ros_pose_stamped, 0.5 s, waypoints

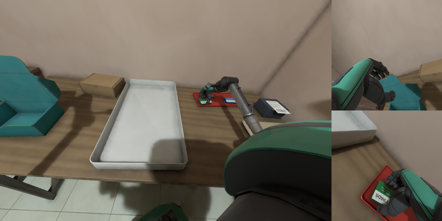R 501 -608 840, 1 0 -100, 96 -27 0, 61, tips 15 9 125, 21 85 126, 4 85 125, -12 85 122, -27 88 109. L 630 182 1168, 58 -5 -81, -81 9 -58, 45, tips 15 -17 124, 21 -77 125, 4 -77 125, -13 -78 121, -28 -79 109. Base. Head -31 35. Camera 140 -46 1279, 60 -42 -68, -52 -85 8
right_pose: {position: {x: 0.5007, y: -0.6084, z: 0.8396}, orientation: {x: 0.797, y: 0.604, z: 0.003, w: 0.001}}
right_gripper: {position: 0.0610}
right_thumb: {thumb_x: 0.0150, thumb_y: 0.0092, thumb_z: 0.1246}
right_index: {index_x: 0.0209, index_y: 0.0853, index_z: 0.1255}
right_middle: {middle_x: 0.0040, middle_y: 0.0851, middle_z: 0.1251}
right_ring: {ring_x: -0.0124, ring_y: 0.0855, ring_z: 0.1218}
right_little: {little_x: -0.0274, little_y: 0.0876, little_z: 0.1090}
left_pose: {position: {x: 0.6300, y: 0.1815, z: 1.1676}, orientation: {x: -0.635, y: 0.709, z: -0.224, w: 0.209}}
left_gripper: {position: 0.0452}
left_thumb: {thumb_x: 0.0150, thumb_y: -0.0168, thumb_z: 0.1239}
left_index: {index_x: 0.0210, index_y: -0.0769, index_z: 0.1250}
left_middle: {middle_x: 0.0037, middle_y: -0.0772, middle_z: 0.1252}
left_ring: {ring_x: -0.0129, ring_y: -0.0775, ring_z: 0.1212}
left_little: {little_x: -0.0276, little_y: -0.0790, little_z: 0.1091}
base: {forward: 0.0000, left: 0.0000, turn_left: 0.000}
head: {pan: -0.549, tilt: 0.620}

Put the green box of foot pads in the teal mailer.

right_pose: {position: {x: 0.5004, y: -0.6093, z: 0.8402}, orientation: {x: 0.797, y: 0.603, z: 0.003, w: 0.001}}
right_gripper: {position: 0.0517}
right_thumb: {thumb_x: 0.0150, thumb_y: 0.0132, thumb_z: 0.1246}
right_index: {index_x: 0.0209, index_y: 0.0803, index_z: 0.1255}
right_middle: {middle_x: 0.0040, middle_y: 0.0801, middle_z: 0.1251}
right_ring: {ring_x: -0.0124, ring_y: 0.0805, ring_z: 0.1218}
right_little: {little_x: -0.0274, little_y: 0.0816, little_z: 0.1090}
left_pose: {position: {x: 0.6301, y: 0.1817, z: 1.1675}, orientation: {x: -0.635, y: 0.709, z: -0.224, w: 0.209}}
left_ring: {ring_x: -0.0129, ring_y: -0.0768, ring_z: 0.1212}
left_little: {little_x: -0.0280, little_y: -0.0784, little_z: 0.1095}
base: {forward: 0.0000, left: 0.0001, turn_left: 0.000}
